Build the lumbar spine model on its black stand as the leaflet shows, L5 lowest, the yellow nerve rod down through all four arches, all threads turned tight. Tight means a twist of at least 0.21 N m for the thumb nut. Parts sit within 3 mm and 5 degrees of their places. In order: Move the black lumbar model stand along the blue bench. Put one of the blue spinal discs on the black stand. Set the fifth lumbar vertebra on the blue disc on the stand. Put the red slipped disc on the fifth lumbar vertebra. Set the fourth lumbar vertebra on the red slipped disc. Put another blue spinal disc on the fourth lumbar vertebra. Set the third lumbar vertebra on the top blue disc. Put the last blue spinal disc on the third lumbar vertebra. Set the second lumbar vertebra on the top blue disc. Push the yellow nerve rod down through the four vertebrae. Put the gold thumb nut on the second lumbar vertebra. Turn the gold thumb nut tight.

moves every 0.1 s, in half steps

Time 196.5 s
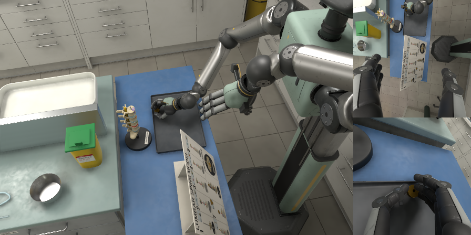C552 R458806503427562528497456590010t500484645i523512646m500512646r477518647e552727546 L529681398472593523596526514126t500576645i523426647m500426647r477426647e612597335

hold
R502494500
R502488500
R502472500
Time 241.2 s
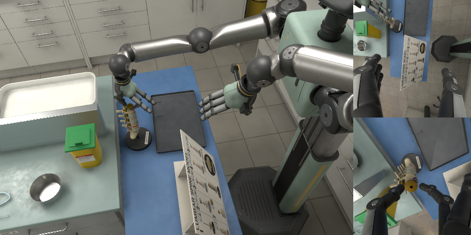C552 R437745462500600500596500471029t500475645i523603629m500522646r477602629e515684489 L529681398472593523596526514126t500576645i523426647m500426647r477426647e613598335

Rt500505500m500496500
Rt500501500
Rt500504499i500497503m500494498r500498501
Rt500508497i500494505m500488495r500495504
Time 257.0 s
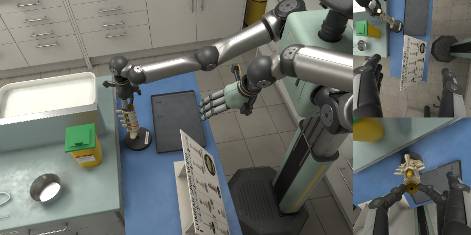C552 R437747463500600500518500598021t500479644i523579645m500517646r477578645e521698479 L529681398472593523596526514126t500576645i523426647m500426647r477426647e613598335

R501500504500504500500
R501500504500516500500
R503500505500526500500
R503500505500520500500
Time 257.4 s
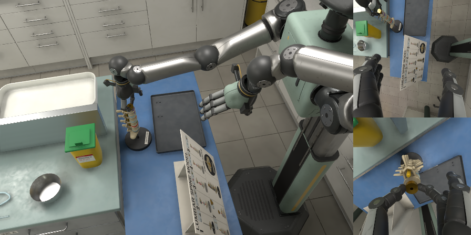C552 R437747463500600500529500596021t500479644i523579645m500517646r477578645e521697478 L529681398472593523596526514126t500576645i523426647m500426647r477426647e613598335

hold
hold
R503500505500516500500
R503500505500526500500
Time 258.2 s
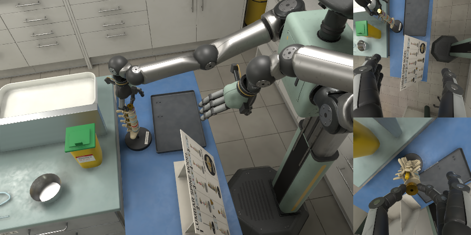C552 R436747463500600500542500591020t500480644i523579645m500517646r477578645e520695477 L529681398472593523596526514126t500576645i523426647m500426647r477426647e613598335

Rt500518493m500474488
Rt500506498m500490497
Rt500499500m500500501
Rm500501500
hold
Rt500500499m500500499
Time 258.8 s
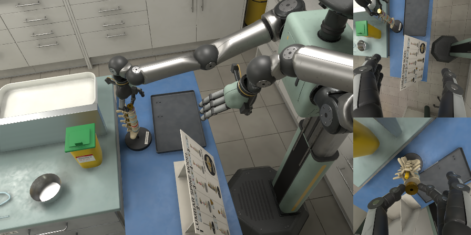C552 R436748463500600500542500591025t500477644i523579645m500520646r477578645e520695477 L529681398472593523596526514126t500576645i523426647m500426647r477426647e613598335

Rt500498500i500503498m500503500r500503499
Rt500496500m500504500
hold
Rt500498500i500505498r500505497
Rt500498500i500511493m500502500r500513493
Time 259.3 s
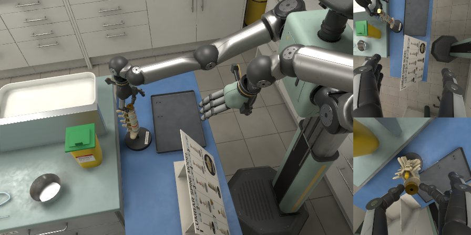C552 R436748463500600500542500591032t500474644i523584643m500523646r477581643e520695477 L529681398472593523596526514126t500576645i523426647m500426647r477426647e613598335

R504490503t500495500i500513491m500506500r500516490
R504482503t500492500i500511492m500509500r500515490
R507472505499500504500i500511492r500510492
R511464508499500508500t500499500m500501500r500506495
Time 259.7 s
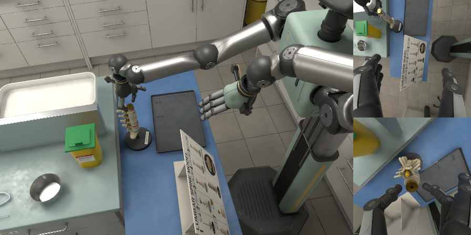C552 R436744463499600500542501591045t500468644i523598633m500531646r477599632e520695478 L529681398472593523596526514126t500576645i523426647m500426647r477426647e613598335

R515464508496502515500t500497500i500504496m500502500e508548536
R521472507492500523500t500495500m500505500r500502498
R529480509492500525500t500491500i500501499m500509500e527584557
R531484509494500525500t500489500i500502498m500511500e534582552
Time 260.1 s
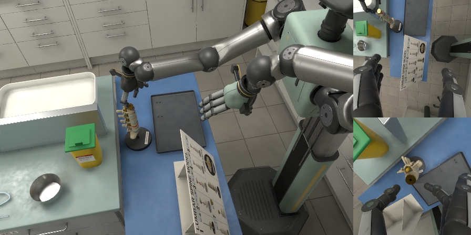C552 R440738464483599496542511590054t500463644i523599633m500535646r477602629e524710489 L529681398472593523596526514126t500576645i523426647m500426647r477426647e613597335

R535484512494500525500t500488500m500512500e537572548
R546484513491500529500t500487500i500504496m500512500e542570555
R557484513491500533500t500487500i500504496m500512500e554572557
R561484514490500535500t500487500m500512500e560568554
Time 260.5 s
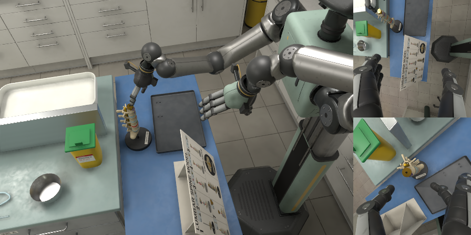C552 R449735466462592491538524589082t500450645i523599633m500550647r477602629e534726502 L529681398472593523596526514126t500576645i523426647m500426647r477426647e613598335

R560482516491500533500t500487500m500512500e561558552
R560484516493500533500t500488500m500511500e561552550
R560486516493500533500t500491501m500511500e564548545
R556486515491498531500t500489500m500511500e563542536
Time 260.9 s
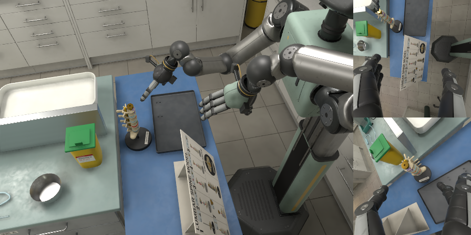C552 R461731469439578486529539587110t500436645i523599633m500564647r477602629e548738514 L529681398472593523596526514126t500576645i523426647m500426647r477426647e612598335

R547488511492500527500t500488500m500510500e557534523
R535492508495500519500e544526513
R522494503498500512500t500495500e528514504
R510496504e512506500
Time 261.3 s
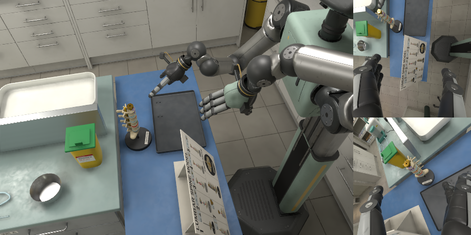C552 R469729471428567483522546586126t500425645i523599633m500574647r477602629e558744518 L529681398472593523596526514126t500576645i523426647m500426647r477426647e612597335

hold
hold
hold
R504498501
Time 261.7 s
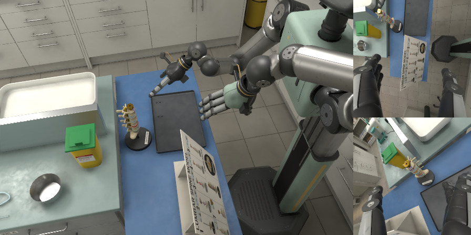C552 R469729471428567483522546586126t500424645i523599633m500574647r477602629e558744518 L529681398472593523596526514126t500576645i523426647m500426647r477426647e612597335

hold
hold
hold
hold
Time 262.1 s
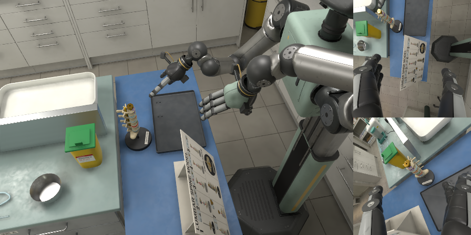C552 R469729471428567483522546586126t500424645i523599633m500574647r477602629e558744518 L529681398472593523596526514126t500576645i523426647m500426647r477426647e612597335

hold
hold
hold
hold
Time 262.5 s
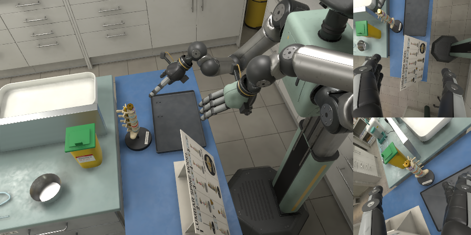C552 R469729471428567483522546586126t500424645i523599633m500574647r477602629e558744518 L529681398472593523596526514126t500576645i523426647m500426647r477426647e612597335

hold
hold
hold
hold
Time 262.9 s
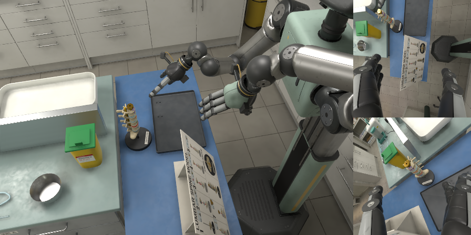C552 R469729471428567483522546586126t500424645i523599633m500574647r477602629e558744518 L529681398472593523596526514126t500576645i523426647m500426647r477426647e612597335

done
